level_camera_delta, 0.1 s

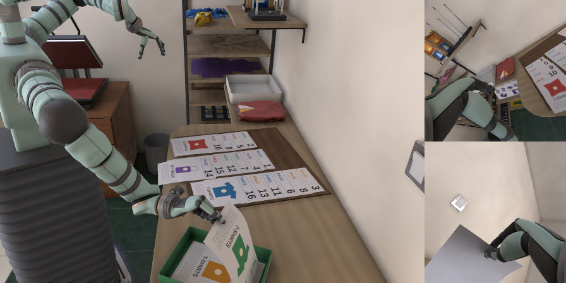R 20 540 581, 83 47 -31, 35 -86 -38, 0, tips 12 31 106, 14 42 105, 5 37 58. L -239 357 1328, 0 100 0, -84 0 -54, 81, tips 13 10 103, 18 -89 104, 3 -90 105. Base. Camera 722, 0 49 87, 100 0 0

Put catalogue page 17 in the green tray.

R459523517501499503501t501509497i500496499m500500500 L499500502500500500500 B500500500
